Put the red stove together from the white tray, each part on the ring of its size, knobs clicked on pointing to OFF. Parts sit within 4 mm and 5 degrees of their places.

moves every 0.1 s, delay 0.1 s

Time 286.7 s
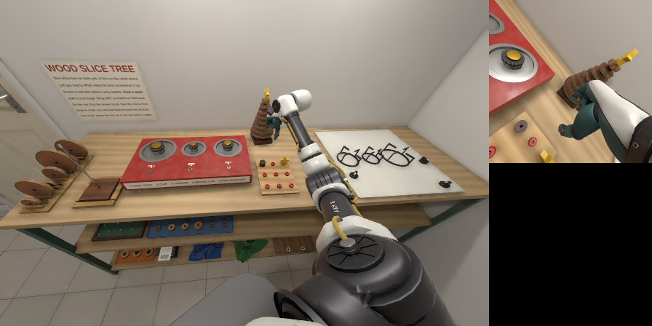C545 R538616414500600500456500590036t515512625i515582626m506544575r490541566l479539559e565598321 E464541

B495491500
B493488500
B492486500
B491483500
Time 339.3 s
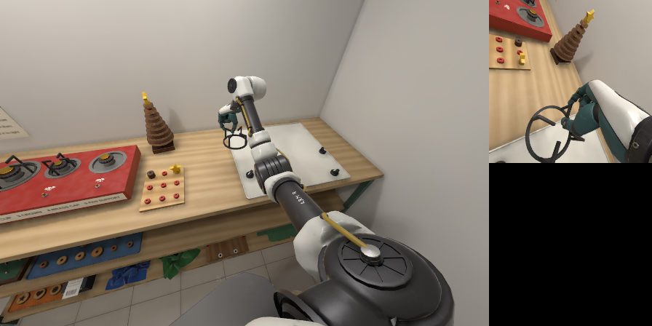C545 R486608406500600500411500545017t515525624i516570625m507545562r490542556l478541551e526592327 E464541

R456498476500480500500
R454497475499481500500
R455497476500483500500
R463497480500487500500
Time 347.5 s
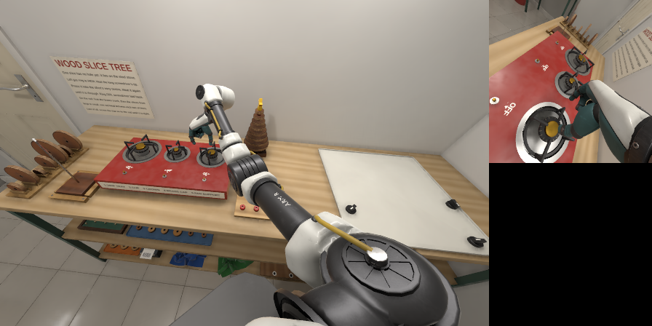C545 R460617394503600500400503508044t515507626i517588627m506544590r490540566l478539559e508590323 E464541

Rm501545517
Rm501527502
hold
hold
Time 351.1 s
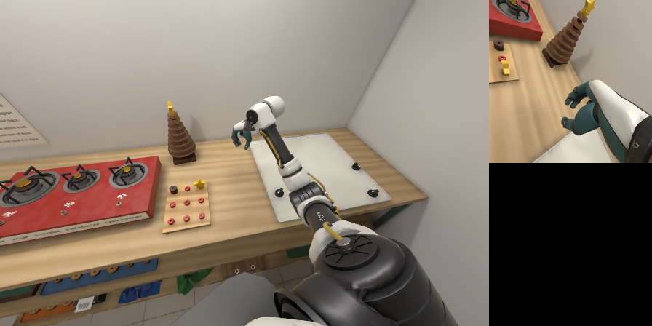C545 R504616389500600500421500561026t514527625i524567625m506567626r490540566l479539559e555609316 E464541

B476457429
B476457430
B476458432
B477459433
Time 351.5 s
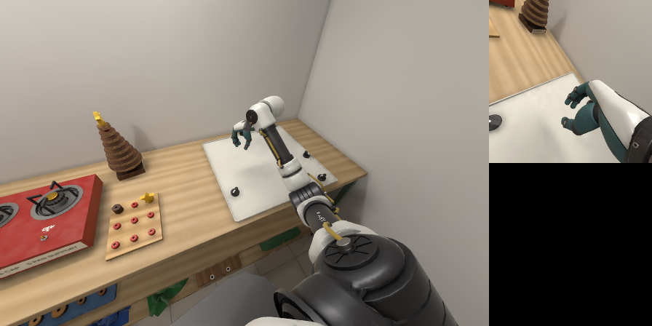C545 R504616389500600500421500561026t514527625i524567625m506567626r490540566l479539559e555609316 E464541

B479461436
B481463441
B482467447
B484470452
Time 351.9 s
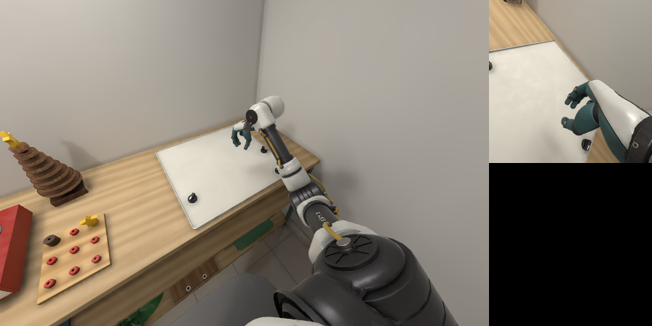C545 R503616389500600500421500561026t514527625i524567625m506567626r490540566l479539559e558609315 E464541

B486473457
B489478464
B491482472
B494487479
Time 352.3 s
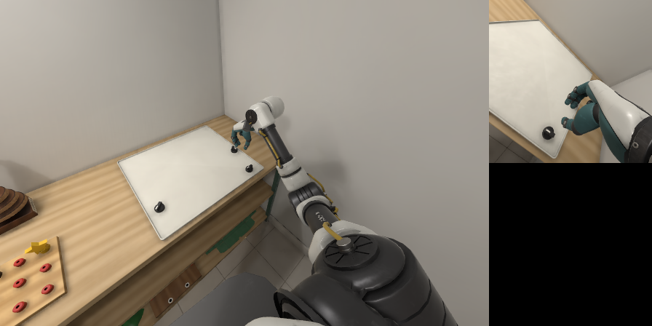C545 R503616389500600500421500561026t514527625i524567625m506567626r490540566l479539559e553609316 E464541

B496492487
hold
hold
hold
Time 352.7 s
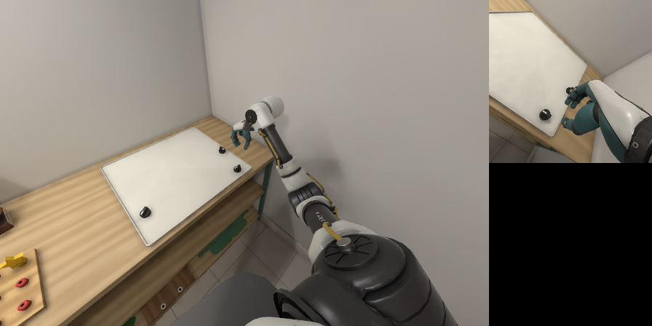C545 R503616389500600500421500561026t514527625i524567625m506567626r490540566l479539559e553609316 E464541

hold
hold
hold
hold
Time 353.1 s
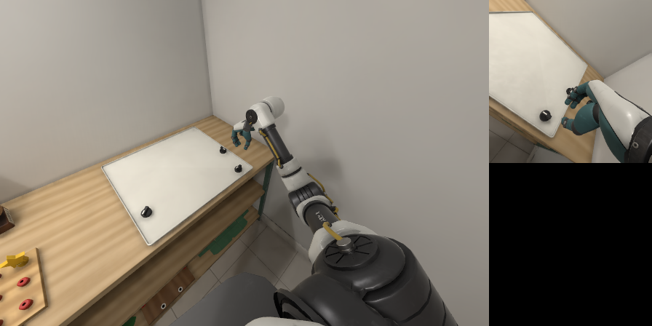C545 R504616389500600500421500561026t514527625i524567625m506567626r490540566l479539559e555609316 E464541

hold
hold
R496517499500502500500
R494537499500503500500
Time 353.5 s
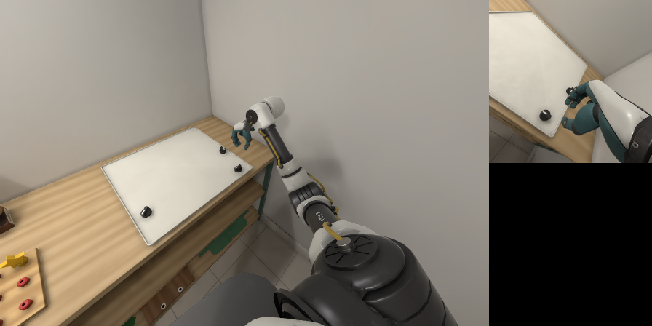C545 R504616389500600500421500561026t514527625i524567625m506567626r490540566l479539559e554609316 E464541

R491555498500504500500
R491557499501505500500
R493554498
R496544498
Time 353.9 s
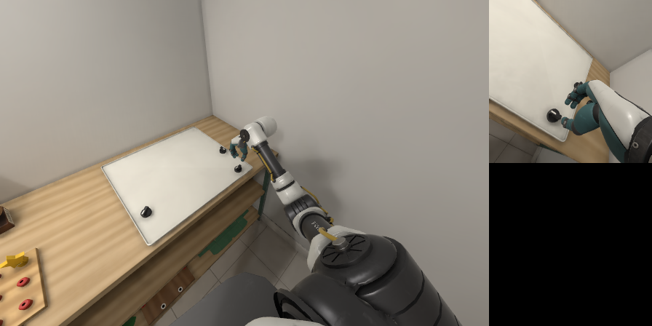C545 R500636389500600500424500565026t514527625i524567625m506567626r490540566l479539559e552617309 E464541

R499530498
R499519499
R500509499500500500500
R499502499
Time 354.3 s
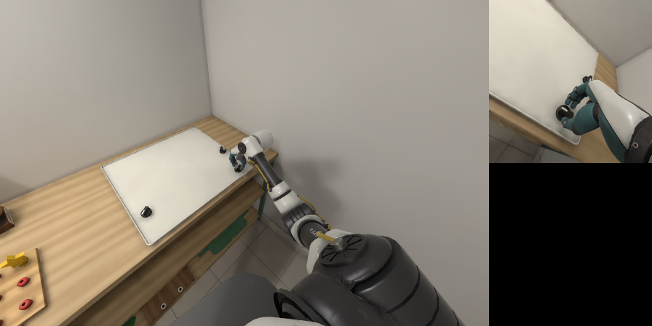C545 R500648389500600500424500566026t514527625i524567625m506567626r490540566l479539559e550621305 E464541

hold
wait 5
R500498500
hold
hold
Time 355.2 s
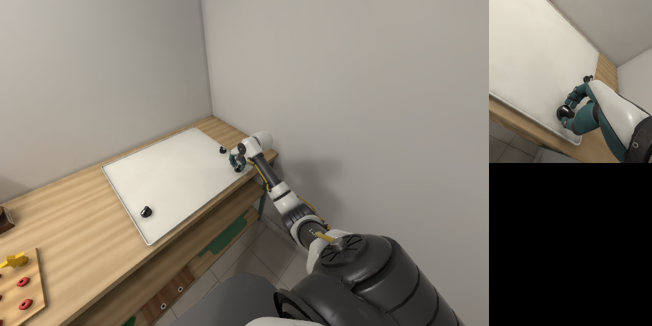C545 R500648389500600500425500566026t514527625i524567625m506567626r490540566l479539559e550622305 E464541

hold
Rt501507500i500496500m500495500
hold
Rt500506500i500496500m500494500
Rt500505500i500495500m500494500
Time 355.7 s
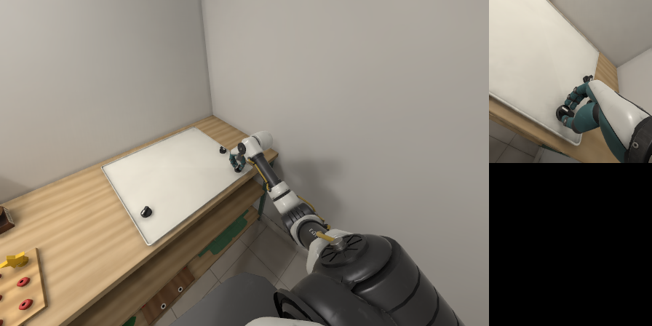C545 R500648390500600500425500566018t515531625i524564625m506564626r490540566l479539559e550621305 E464541

Rt500505500m500494500
Rt500505500i500495500m500494500
Rt500500499m500499499
Rt501512496i499496498m500495497r500500499l500500499
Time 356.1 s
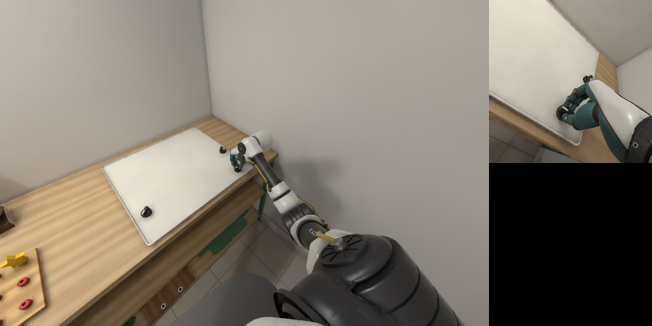C545 R500648390500600500425500566009t515535625i524560626m506558626r490540566l479539559e550621305 E464541

Rt502523491i498492497m500490495r500500497l500500497
Rt503530487i497488495m499486493
Rr500500497l501501497
Ri498487495r500500497l501501498
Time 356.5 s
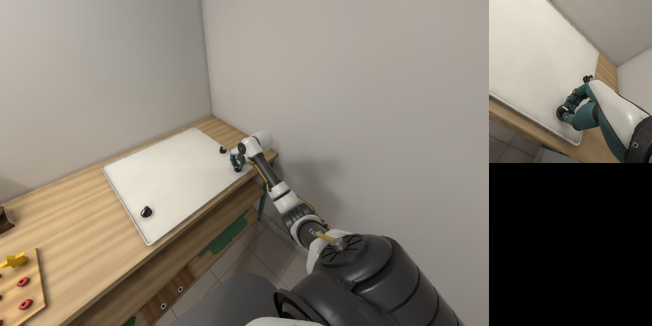C545 R500648390500600500425500566007t515537624i524559625m507558626r490540564l478540557e550621305 E464541

R500496498t503527488r500500497l501501498
R500487498r500500497l500500498
R500477499500501500500
R500470499500507500500r500501497l500500498
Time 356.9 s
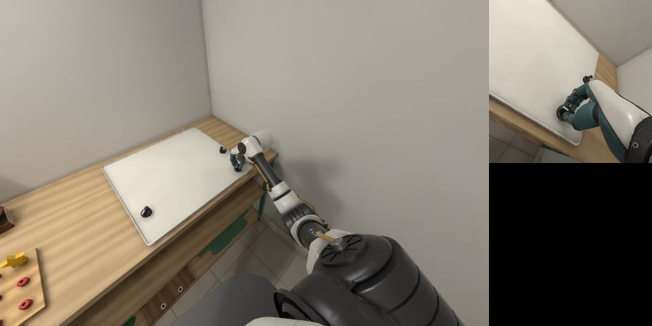C545 R500647389500600500425500566006t515537624i524559625m506558626r490540560l479541554e550621305 E464541

R499470499500513500500
R499475499500518500500
R499479500500520500500r499501499l500501499
R499482500500522500500
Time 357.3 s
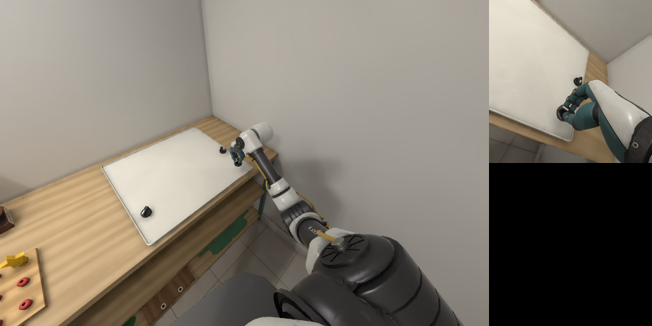C545 R500637390500600500434500575006t515537624i524559625m506558626r490541557l479541552e548620306 E464541

R499484500500522500500
R500485500500522500500r500501499
R500486500500521499500
R499486501500521499500
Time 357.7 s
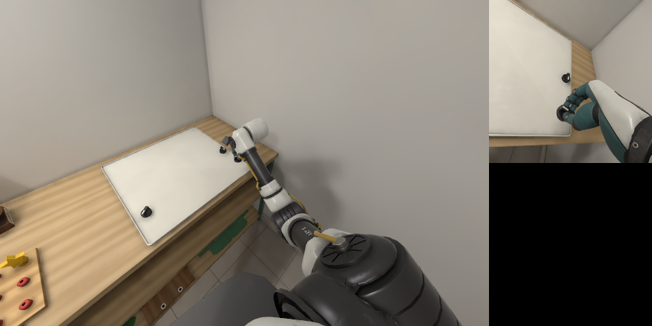C545 R500631390499600500458500591006t515537624i524559625m506558626r490542557l478542552e542622306 E464541

R499487501500521499500
R499487502500521500500
R499488501500521500500
R499488502500521499500
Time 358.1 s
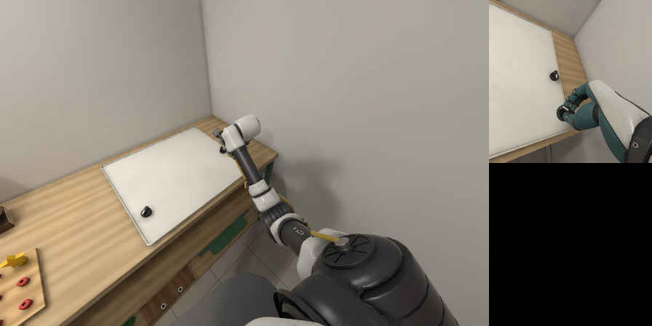C545 R500627391500600500485500599006t515537624i524559625m506558626r490542556l478542551e532621306 E464541

R499488502501521499500
R499487503501522499500
R499488504500522500500
R499488505500522500500
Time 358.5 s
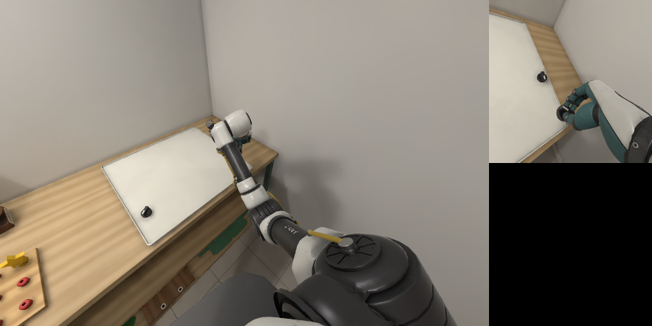C545 R500623392500600500513500599006t515537624i524559625m506558626r490542556l478542551e523619307 E464541

R499489505500521500500
R499489505500521499500
R499490506500521499500
R499490507500521499500
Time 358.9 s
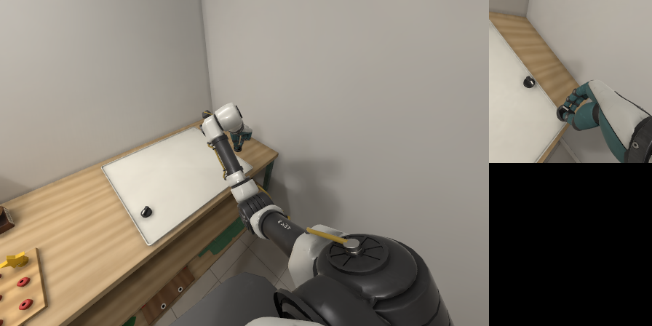C545 R499620394500600500537500593006t515537624i524559625m506558626r490542556l478542551e516614309 E464541

R498491508500521500500
R498491509501521500500
R498492510501522500500
R498493511500522500500
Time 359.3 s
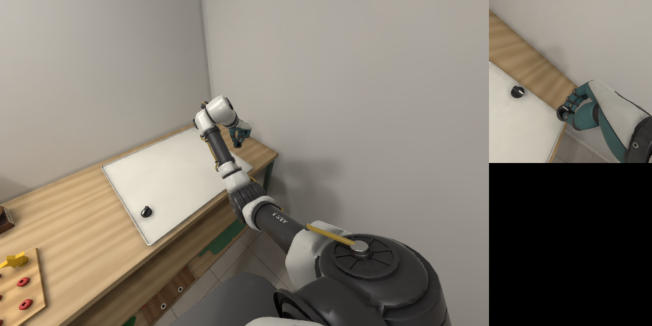C545 R499617398500600500564500577006t515537624i524559625m506558626r490542556l478542551e509606313 E464541

R498494513500521500500
R497496516500521500500
R497497516501520500500
R498497511501513500500
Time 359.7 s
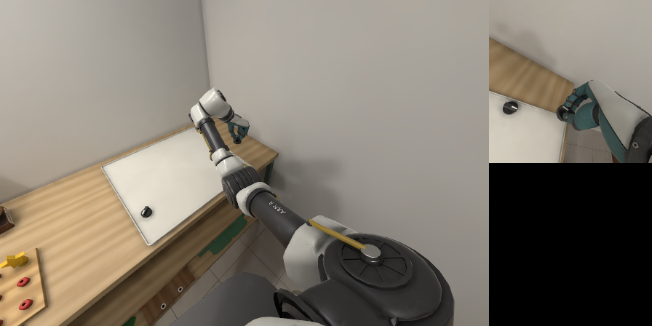C545 R498615404500600500583500555006t515537624i524559625m506558626r490542556l478542551e504594319 E464541

R500497504500506500500
R500498499
hold
hold
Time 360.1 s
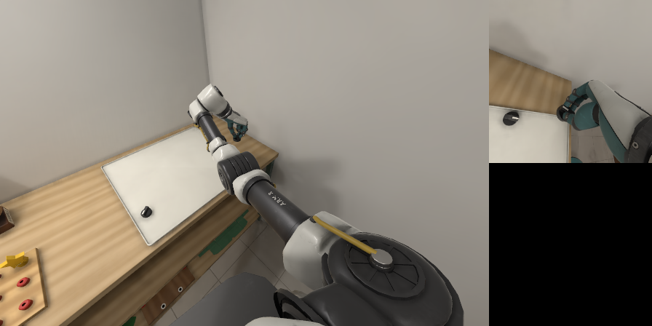C545 R498615407500600500589500545006t515537624i524559625m506558626r490542556l478542551e502586322 E464541

R500498498t502526488i497486494r500501499l500500499 B500501500
B499505501
B499510503
B498516504
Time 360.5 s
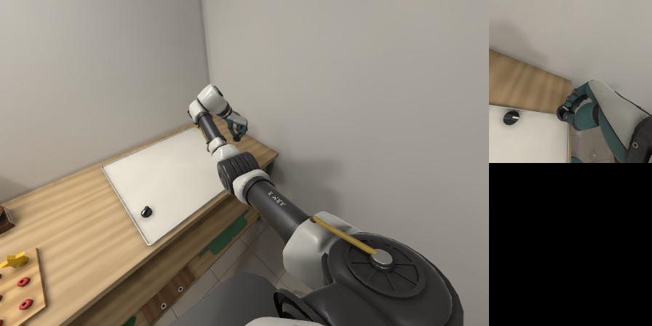C545 R498615407500600499589500545006t515537624i524558625m506558626r490543556l478542551e502586321 E464541

B497522506
B496527507
B496532508
B495536509
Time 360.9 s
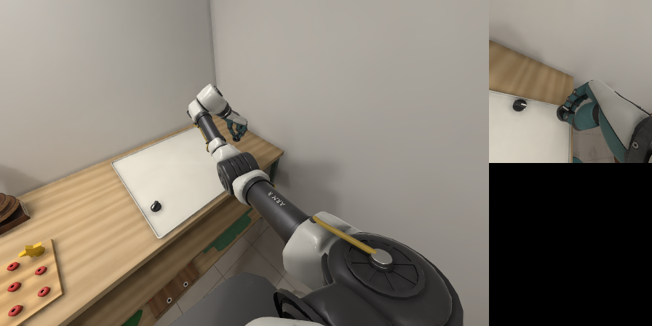C545 R497615406500600499589500545006t515537624i524558625m506558626r490543555l478542551e501586321 E464541

B494541511
B493546512
B493551513
B492555514
